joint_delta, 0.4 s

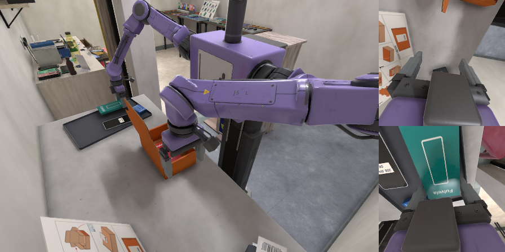R joints 146 53 -21 98 -37 -40 -3, 386 -543 844, 0 0 -100, 6 -100 0, 84. L joints 140 60 48 126 -40 -97 -3, 403 232 1053, 0 2 -100, -100 -4 0, 94. Torso joints 781. Base. Camera 577 529 1465, -42 -66 -63, -84 54 0

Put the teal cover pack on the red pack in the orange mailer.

R653421451643484466405498 L499500500499499501499500 B500500500
